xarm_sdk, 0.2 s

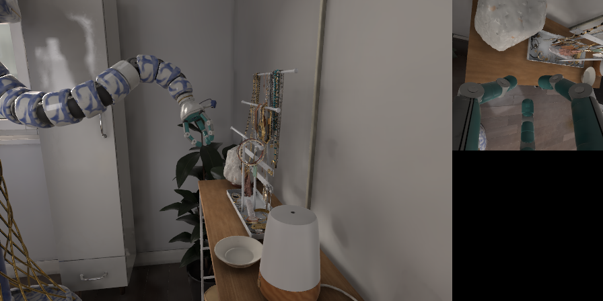R 845 -188 180, 39 -39 -83, -34 -90 26, 35, tips 0 -25 146, 22 13 147, -22 13 147. Camera 763 -1151 370, 15 96 -23, 99 -16 0
arm.set_servo_cartesian([844.9, -187.6, 179.6, 162.4, -28.9, -12.0])
arm.set_gripper_position(207)
arm.move_thumb(0.0, -25.3, 146.4)
arm.move_index(21.8, 12.8, 146.7)
arm.move_middle(-22.0, 12.8, 146.9)

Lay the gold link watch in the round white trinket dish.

arm.set_servo_cartesian([831.2, -239.1, 154.4, 157.8, -24.0, 6.1])
arm.set_gripper_position(210)
arm.move_thumb(0.0, -25.6, 147.1)
arm.move_index(21.8, 12.6, 146.2)
arm.move_middle(-22.1, 12.4, 147.1)
